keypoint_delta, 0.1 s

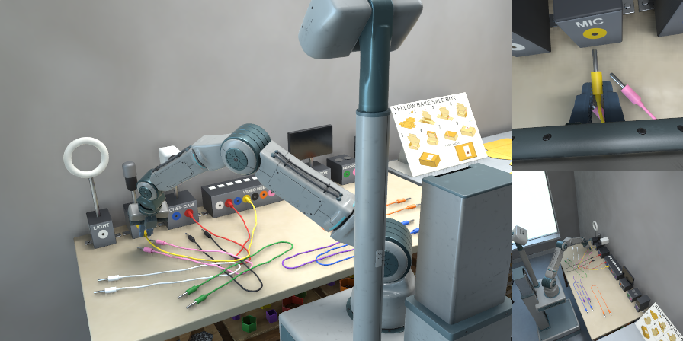R -386 650 1249, -32 86 40, 90 14 42, 12. Base. Camera 703, -2 35 94, 100 6 0

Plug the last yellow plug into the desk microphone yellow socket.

R500499501511502506489499496 B500500500
